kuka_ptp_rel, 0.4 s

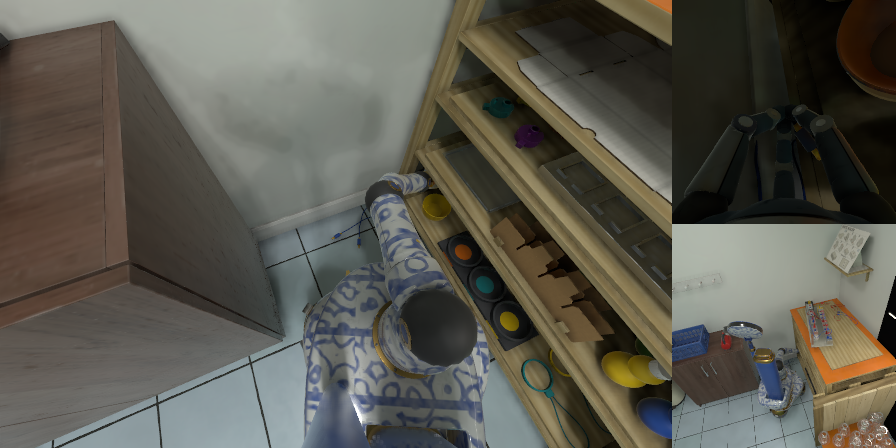R joints -15 109 -57 56 -127 3 21, 722 -252 104, 59 -57 -57, -56 22 -80, 0, tips 0 -5 148, 5 4 149, -6 4 149. Torso joints 10. Base. Head 3 63. Camera 3 154 1014, 45 2 -89, 5 -100 0

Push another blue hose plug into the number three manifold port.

PTP_REL {A1 -1.26, A2 -1.41, A3 1.68, A4 3.03, A5 -0.36, A6 1.86, A7 -0.11}
GRIP(15.0)
